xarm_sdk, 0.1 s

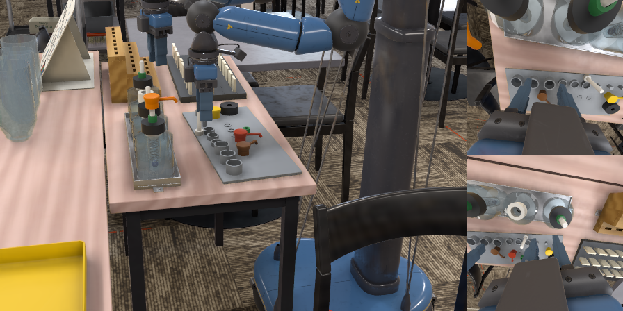R 523 -74 200, 0 -1 -100, 32 -95 0, 31. L 437 141 131, 0 0 -100, -3 -100 0, 54. Base. Camera 664 1560 697, -19 -88 -43, -98 20 1
right.set_servo_cartesian([522.5, -73.5, 200.3, 179.8, 0.2, 18.5])
right.set_gripper_position(280)
left.set_servo_cartesian([436.7, 140.7, 130.9, 180.0, -0.2, -1.9])
left.set_gripper_position(488)
base.move(0.0, 0.0, 0.0)

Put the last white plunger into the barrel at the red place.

right.set_servo_cartesian([495.2, -52.4, 177.8, 180.3, 0.1, 18.8])
left.set_servo_cartesian([391.8, 141.2, 106.6, 180.0, 0.2, 3.6])
base.move(0.1, 0.0, 0.0)
